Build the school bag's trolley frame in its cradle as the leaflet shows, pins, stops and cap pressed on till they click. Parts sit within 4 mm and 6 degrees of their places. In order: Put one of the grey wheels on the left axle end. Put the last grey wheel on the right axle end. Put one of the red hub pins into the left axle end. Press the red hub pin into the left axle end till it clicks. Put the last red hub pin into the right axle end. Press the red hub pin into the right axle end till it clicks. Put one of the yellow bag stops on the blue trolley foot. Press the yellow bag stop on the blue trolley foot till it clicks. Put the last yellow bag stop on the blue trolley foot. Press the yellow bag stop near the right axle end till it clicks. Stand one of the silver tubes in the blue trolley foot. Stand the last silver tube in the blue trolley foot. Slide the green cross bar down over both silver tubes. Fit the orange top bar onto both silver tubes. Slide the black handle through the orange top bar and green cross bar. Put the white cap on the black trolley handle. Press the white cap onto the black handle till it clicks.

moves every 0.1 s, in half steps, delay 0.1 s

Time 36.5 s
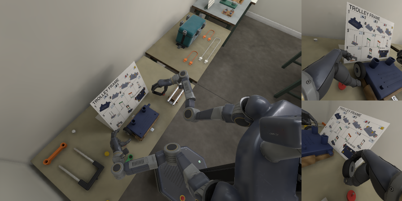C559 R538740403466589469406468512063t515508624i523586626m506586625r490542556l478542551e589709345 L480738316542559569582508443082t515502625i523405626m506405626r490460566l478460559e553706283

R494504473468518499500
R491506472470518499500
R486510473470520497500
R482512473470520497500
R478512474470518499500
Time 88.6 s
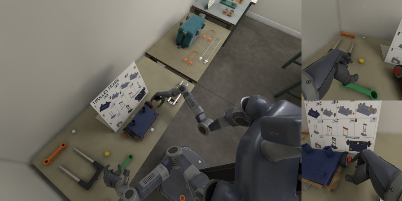C559 R534744380461576447419500559030t515518625i515584627m507544575r490540566l478539560e618725331 L471734270500577564600500500027t516482624i515424625m507456574r490460566l479461559e557710280

Ri503492500
Ri503491500
Ri503490499
Ri503489499
Ri503488499
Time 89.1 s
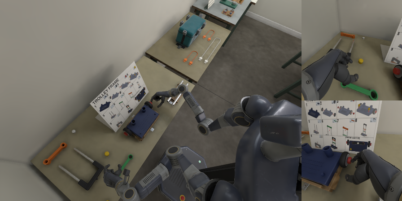C559 R534744380462576448419500559029t515518625i515581626m507544575r490540566l478539560e618725331 L471734270500577564600500500027t516482624i515424625m507456574r490460566l479461559e557710280

Ri503489499
Ri503490499
R496500489i503491499
R490498496
R487498496i502492499
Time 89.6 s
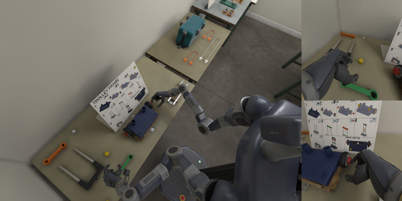C559 R534744381462576448419500559026t515518625i516575625m507544575r490540566l478539560e618725331 L471734270500577564600500500027t516482624i515424625m507456574r490460566l479461559e557710280

R485498481500494500500
R483498469500492500500i501497500
R480500460498488500500i502499500
R477502454496486499500
R474504447496482501500i503500501
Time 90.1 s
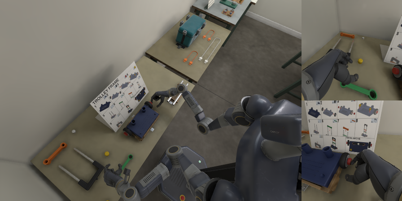C559 R533744381463577448418500558024t515519625i514572624m507544575r490540566l478539560e617724332 L471733271500577564600500500027t516482624i515424625m507456574r490460566l479461559e557710281

R470504438496480501500
R465504431496478499500i504500502
R464504425496476499500i504500502
R465506421494476501500i504501502
R465508421492476501500i505501502
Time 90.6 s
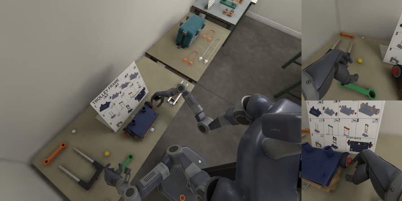C559 R533744380464577448418500557025t515519625i514573624m507544575r490540566l478539560e617724332 L472733271500577563600500500027t516482624i515424625m507456574r490460566l479461559e556710281

R495496493502500498500 B500500500
Ri506500503
hold
hold
Ri504502501
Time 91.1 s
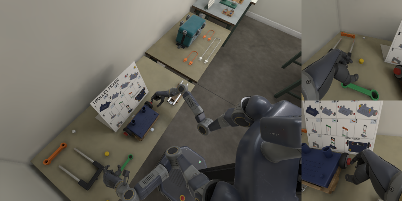C559 R533743381463579451420500560025t515519625i516573626m507544575r490540566l478539560e617725331 L471734270500577564600499500027t516482624i515424625m507456574r490460566l479461559e556710280

R492502485498492502500i503503500
hold
R492500487i502503500
R494500489t500504500i500497500
R495500495498496500500t500506500i499494500
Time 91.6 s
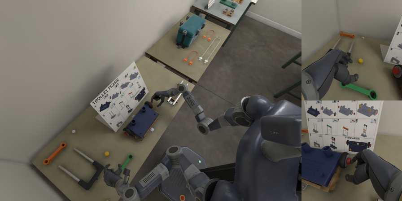C559 R533743381464578449419500558025t515519625i517574626m507544575r490540566l478539560e617724332 L471734271500577564600500500027t516482624i515424625m507456574r490460566l479461559e557710281

R498500502496496497500
R497500506495496493500t500505500i499493500
R493500507493496491500t500505500i500492500
R490500509493498491500t500505500i500493500
R491500507495498491500t500505499i501492499
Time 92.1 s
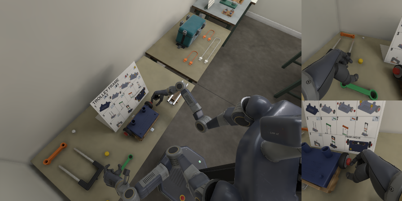C559 R532744382469578445417507556013t515527625i515565626m507544575r490540566l478539560e614723335 L471734270500577564600499500027t516482624i515424625m507456574r490460566l479461559e557710281

R493500505495498491500t500505500i501492500
R493498507495498491500t500504500i501493500
R491498507495498491500t499503500i500494500
R491500505493498491500t500505500i501493499
R491500505493500491500t500505500i500495499
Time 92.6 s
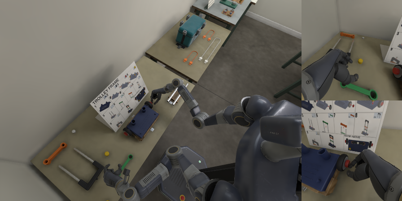C559 R530744384477577440417517554001t515533624i516555626m507544575r490540566l478539560e609720340 L471734270500577564600499500027t516482624i515424625m507456574r490460566l479461559e557710281

R491498507495500493500t500505500
R493500505495498493500t500505500
R493500505495498491500t500505500
R491500505495498491500t500506500
R491500503495498491500t501510496i502490496m500500499r500500499l500500499
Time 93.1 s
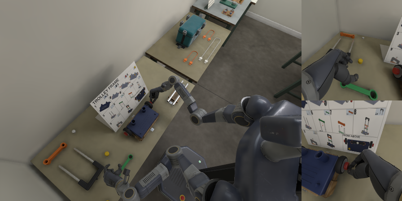C559 R528744386484575436418526552000t515539625i517552626m507544575r490540566l478539560e604717345 L471734270500577564600499500027t516482624i515424625m507456574r490460566l479461559e557710281

R492498499497500493500t502522490i504477490m500500497r500500497l501500497
R493498495498500498500t501512495i502486495l501501497
R495498491t500503499i500496499m500500497r500500497
Ri501497499m500500497r500500497l501500497
Rm500500497r500500497l500500498
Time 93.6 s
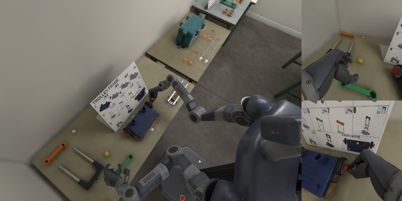C559 R526744386487574434419531551000t514540624i517550625m507544571r490540563l479540557e601715347 L471734271500577564600500500027t516482624i515424625m507456574r490460566l479461559e557710281

Rt501504498i501497499m500500497l500500498
Rt501503499i501500500m500500499r500501499l500501500
Rm500500501r500501501l500500501
Rt501504499i501500500m500500502r500500502l500500502
Rm500500502
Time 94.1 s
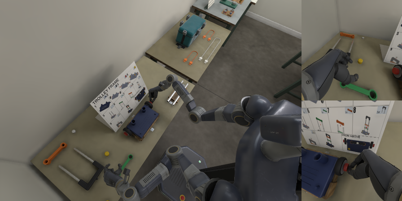C559 R526744386487574434420531551000t515538625i517550625m507544569r490541561l479540555e601715347 L471734271500577564600499500027t516482624i515424625m507456574r490460566l479461559e557710281

hold
Rm500500501
hold
Rr500500501
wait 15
Ri500501500
hold
Rt500503499l500500501
Rm500500501
hold
hold
Rt500503498
hold
Rt500504499
Rt501505499i501500500m500500498r500500499l501500499
R496498489r500501498l501500498
R492498487m500500497
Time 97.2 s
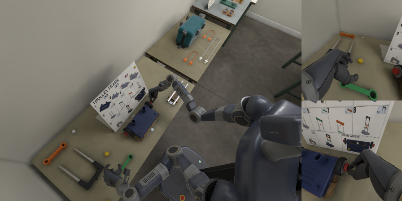C559 R526745386487574434420531551000t514538624i518549625m507544571r490541563l479540557e601715347 L471734271500577564600499500027t516482624i515424625m507456574r490460566l479461559e557710281

R489498480498498502500m500500499l500500499
R486498473498496502500
R485498467498494502500
R483500459t500504498
R480502452496492499500i501501500
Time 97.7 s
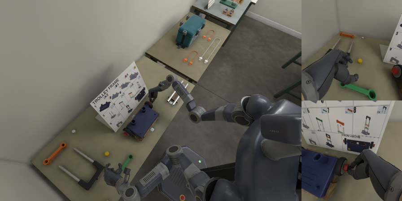C559 R526745386487574435420531551000t514538624i517549625m507544569r490541562l479540556e601715347 L471733271500577564600500500027t516482624i515424625m507456574r490460566l479461559e557710281

R477502445i501501500
R475502441494492501500
R476502439493490503500i501501500m500500499r499500499
R474502437l500500499
R475502443
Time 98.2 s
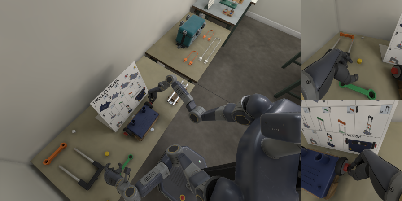C559 R526745385488575434419531550000t514538624i517549625m507544569r490541561l479540556e601715347 L472733272500577564600500500027t516482624i515424625m507456574r490460566l479461559e557710281

hold
R475506441i501502500
R478506439
R478502439t501504498i501503500
R479498446
R485500459495494503500
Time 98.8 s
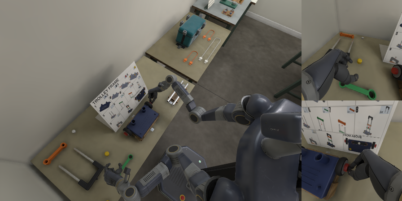C559 R526745385488575435419531550000t514537623i517548625m507544568r490541561l478540555e601715346 L472733272500577564600500500027t516482624i515424625m507456574r490460566l479461559e556710281

R490500474497498504500
R494498487
R497498495498500502500
R503498507
R508496512i501503500
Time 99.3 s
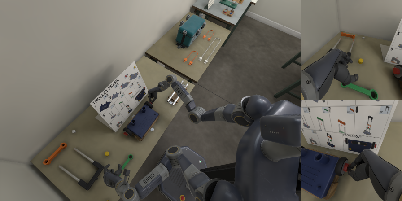C559 R525745385488575434420532551000t514537623i517548625m507544568r490541561l478540555e601715347 L471734270500577564600499500027t516482624i515424625m507456574r490460566l479461559e557710280

R509498510
R505500505500500502500i500503500
hold
hold
Ri500502500
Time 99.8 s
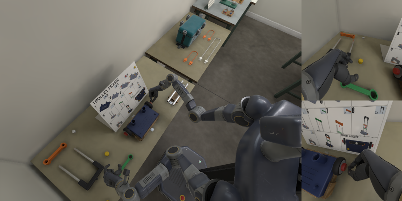C559 R527744387487574434419531550000t514537623i518549625m507544568r490541561l478540555e601714348 L471734270500577564600499500027t516482624i515424625m507456574r490460566l479461559e557710281

Ri500502500
R514490511504500501500i500502500 L496500501500506500500
R533480530508500501500i500502500 L488504508500514500500
R556478538518500503500i500502500 L479508517500522500500
R578484531528500505500i500502500 L472508524500530502500
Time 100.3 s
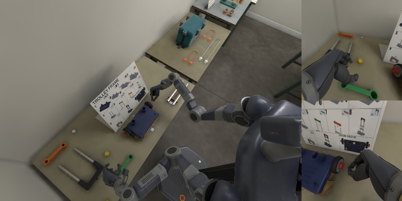C559 R530743391487576436419529551000t514537623i518549625m507544568r490541561l478540555e602715349 L470734271504577564600499495027t516482624i515424625m507456574r490460566l479461559e554710280

R591490523534500504500i500502500 L470508523500532502500
R594490522536502504500i500502500 L470508523500532500500
R584490520534500504500i500502500 L469510525500534500500
R570492518528500503500i500502500 L469510525500534502500
R547496512518500503500i500502500 L467510525500532502500
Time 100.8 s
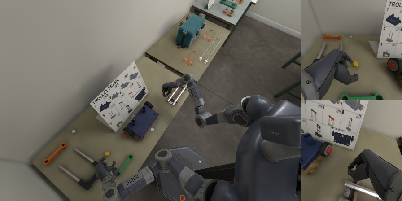C559 R553740399483591462419509558000t514537623i519549625m507544568r490541561l478540555e615722341 L462737278523577559594499465027t516482624i515424625m507456574r490460566l479461559e539707274

R520498503i500502500 L467510525500532500500
Ri500502500 L469510525500532500500
Ri500502500 L471510526500532502500
Ri500502500 L476506522500528502500
Ri500502500 L481504515500520502500
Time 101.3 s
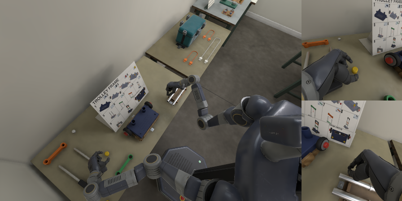C559 R559740401481593470419503558000t514537623i519549625m507544568r490541561l478540555e618723339 L454740285540577549578500437027t516482624i515424625m507456574r490460566l479461559e524700267

Ri500502500 L490502509500512502500
Ri500502500
hold
hold
hold
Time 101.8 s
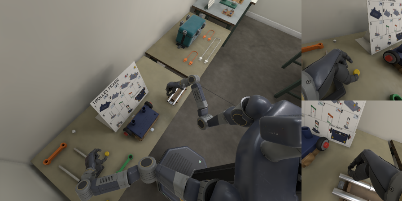C559 R559740401482593469419503558000t514537623i519549625m507544568r490541561l478540555e618723339 L451741287544578544571500429027t516482624i515424625m507456574r490460566l479461559e518696263

hold
L502498500
hold
L502498500
L502498500
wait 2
L504508499
L509524497500498500500
